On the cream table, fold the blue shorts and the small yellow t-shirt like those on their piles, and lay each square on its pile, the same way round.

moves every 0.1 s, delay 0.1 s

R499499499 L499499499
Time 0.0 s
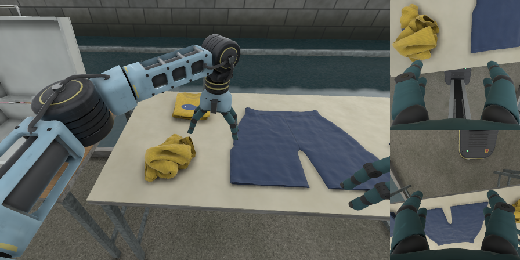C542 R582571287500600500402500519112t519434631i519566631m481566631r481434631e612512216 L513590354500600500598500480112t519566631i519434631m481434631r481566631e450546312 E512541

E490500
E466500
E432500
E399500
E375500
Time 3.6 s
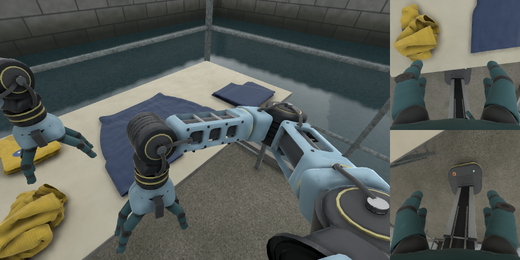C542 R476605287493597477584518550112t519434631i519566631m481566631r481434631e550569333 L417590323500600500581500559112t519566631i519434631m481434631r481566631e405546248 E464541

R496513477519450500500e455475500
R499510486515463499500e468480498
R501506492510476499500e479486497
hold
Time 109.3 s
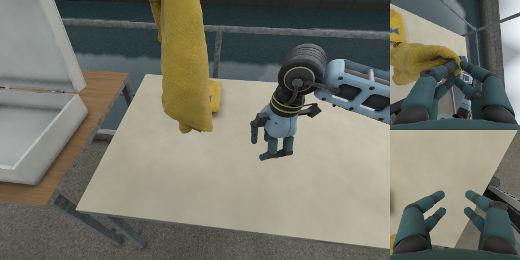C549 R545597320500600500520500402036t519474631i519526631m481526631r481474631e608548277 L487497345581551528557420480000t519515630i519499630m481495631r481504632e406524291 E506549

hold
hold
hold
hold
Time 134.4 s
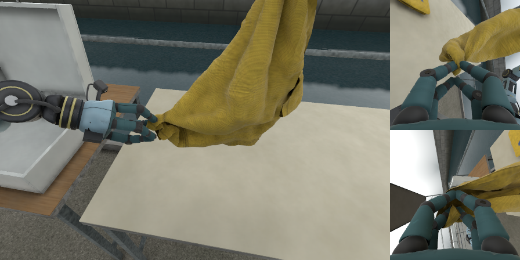C545 R540501332428521566513598483000t519497631i519506633m481506633r481493633e619541256 L474574324584550523554419476000t519514629i519499630m481495631r481504632e375552256 E509545

L501502499500500500500
hold
hold
L500499499
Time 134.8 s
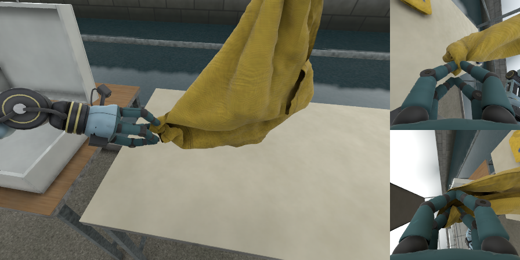C545 R539498332429521568515598485000t519497631i519506633m481506633r481493633e618540257 L475576324583550524555420477000t519514629i519499630m481495631r481504632e375552256 E509545

hold
E494491
E481471
E468450
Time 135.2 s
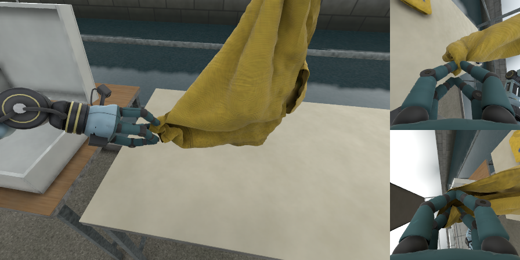C545 R539499332429521567515598486000t519497631i519506633m481506633r481493633e618540257 L475576324583550524555420477000t519514629i519499630m481495631r481504632e375552256 E508544

E464445
E473459
hold
hold
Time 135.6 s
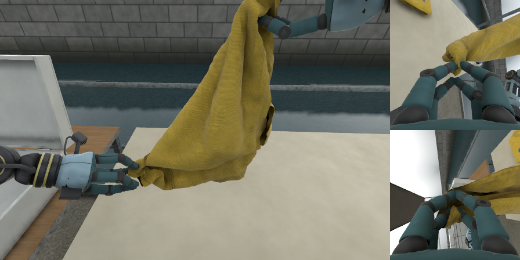C533 R525503334421521557517598488000t519497631i519506633m481506633r481493633e613545271 L462581318579550535558420485000t519514629i519499630m481495631r481504632e373557237 E501533

hold
hold
hold
hold
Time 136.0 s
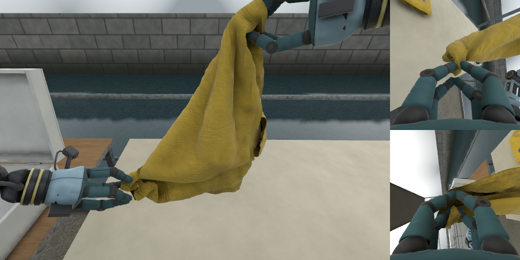C532 R524504334420521556517598488000t519497631i519506633m481506633r481493633e613545272 L461581317579550536558420485000t519514629i519499630m481495631r481504632e372557235 E500532

hold
hold
hold
hold
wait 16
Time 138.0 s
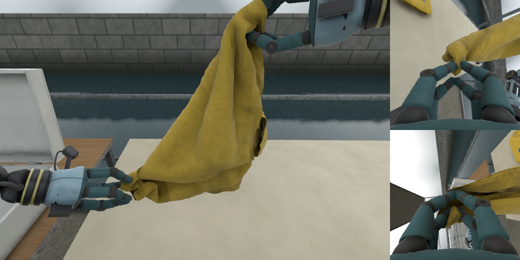C532 R524504334420521556517598488000t519497631i519506633m481506633r481493633e613545272 L461581317579550536558420485000t519514629i519499630m481495631r481504632e372557235 E500532

hold
Rm500463473
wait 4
L505504499
L511508500
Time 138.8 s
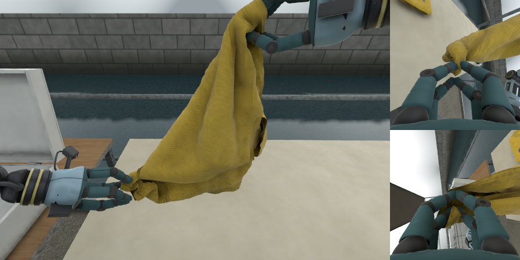C532 R524504334420521556517598488000t519497631i519506633m481507633r481493633e613545272 L461581317579550536558420485000t519514629i519499630m481495631r481504632e373557235 E500532

L519515502
L524519503
L528523503
L529523503
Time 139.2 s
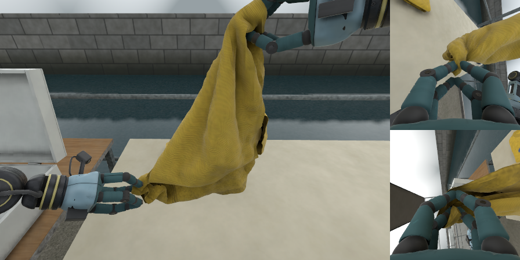C532 R524504335420521556517598488000t519497631i519506633m481507633r481493633e613545272 L467586318579550536558420485000t519514629i519499630m481495631r481504632e373560240 E500532

L525520502e506511524
L519515501e505506519
L511509500
hold
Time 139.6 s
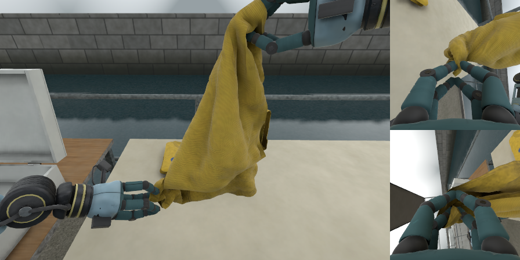C532 R524504334420521556517598488000t519497631i519506633m481507633r481493633e613545272 L475593319579550536558420485000t519514629i519499630m481495631r481504632e375564248 E500532

hold
L500499499
hold
hold
